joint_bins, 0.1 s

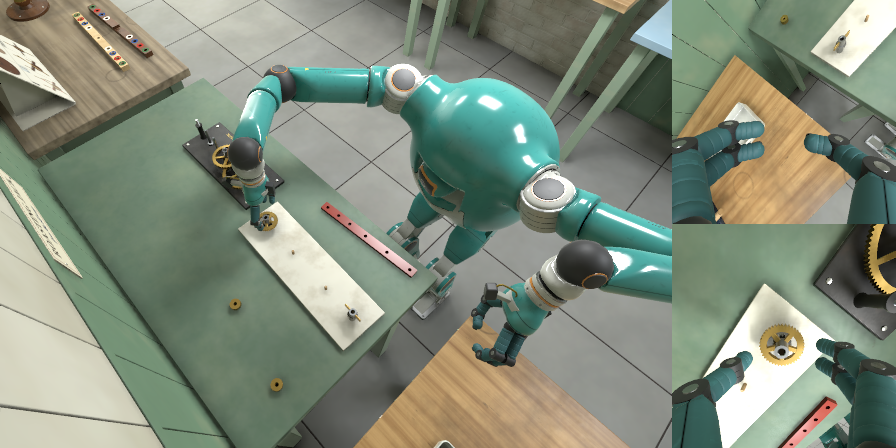R joints 103 67 -58 91 -87 101 5, 556 -235 80, 0 1 -100, -72 -69 0, 69, tips 0 -44 146, 12 43 147, -12 43 147. L joints 105 120 -47 130 -73 75 -96, 433 339 232, 53 -8 -84, -67 -66 -35, 38, tips 0 28 130, 12 -27 130, -12 -27 130. Torso joints 379. Base. Camera 744 322 956, -31 -40 -86, -79 62 0

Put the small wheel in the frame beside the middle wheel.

125 127 126 130 124 124 129 142 128 128 128 128 128 128 128 128 128 128 128 128 128 128 128 128 77 128 128 128 128 128 128 128 128 128 128 128 128 128
